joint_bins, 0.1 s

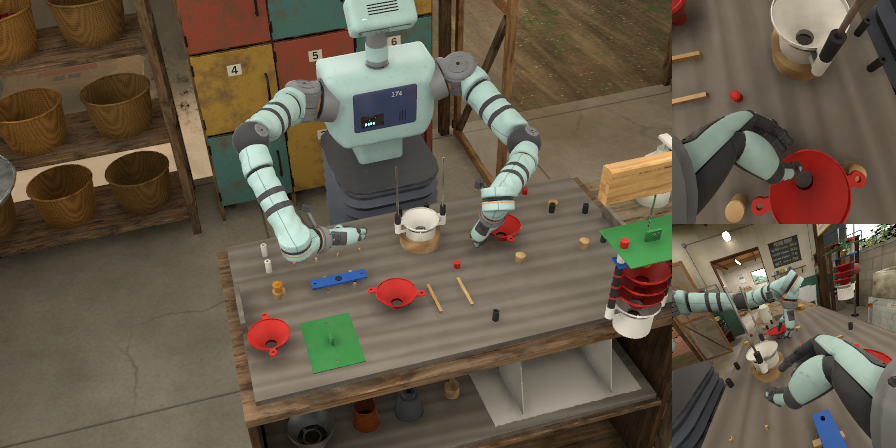R joints 99 60 -125 73 -139 -94 -24, 455 -193 150, -76 44 -47, 50 86 0, 15, tips 13 20 104, 13 59 105, 5 36 62. L joints 70 32 -52 68 137 -142 41, 475 159 61, -56 53 -64, -16 69 70, 24, tips 13 -21 104, 20 -58 105, 5 -58 106. Torso joints 270. Base. Camera 1873 -493 1306, -78 14 -62, 24 97 -8

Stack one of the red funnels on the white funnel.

128 128 128 128 128 128 128 49 128 128 128 128 128 128 128 128 128 127 128 128 128 127 128 127 75 128 128 128 128 128 128 128 128 128 128 128 128 128
